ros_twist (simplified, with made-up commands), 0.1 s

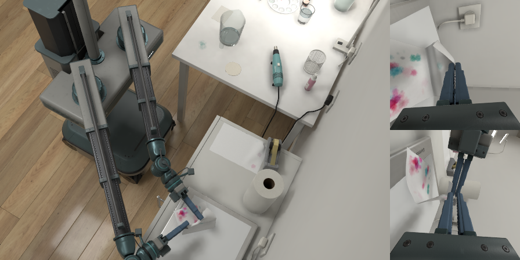R 704 -476 922, 37 92 -13, 5 12 99, 8. L 736 -422 917, 92 -35 -16, 15 -6 99, 2. Camera 811 -786 2423, -16 40 -90, 87 49 6

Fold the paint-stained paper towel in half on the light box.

right_twist: {linear: {x: -0.007, y: -0.013, z: -0.001}, angular: {x: 0.00, y: 0.00, z: 0.00}}
right_gripper: {position: 0.009}
left_twist: {linear: {x: 0.000, y: 0.000, z: 0.000}, angular: {x: 0.00, y: 0.00, z: 0.00}}
left_gripper: {position: 0.000}
